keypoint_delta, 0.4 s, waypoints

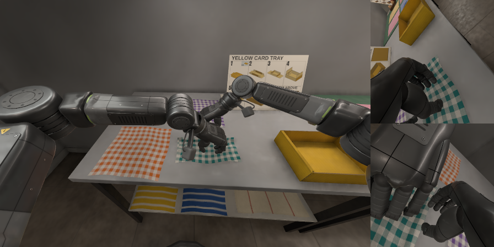R 91 378 371, 0 100 0, -100 0 0, 33, tips 15 23 124, 21 71 126, 4 71 125, -13 71 122, -27 73 109. L 90 378 280, -1 98 21, -100 -1 -1, 34, tips 15 -23 124, 21 -71 125, 4 -71 125, -13 -71 122, -27 -73 109. Base. Head 3 32. Camera 1274, -1 66 75, 100 1 0

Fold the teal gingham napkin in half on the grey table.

R500533495496499501505499501t500500500i500499499m500500500r500500500l500500500 L497534498504500500495500500t500500500i500501500m500500500r500500500l500500500 B500500500
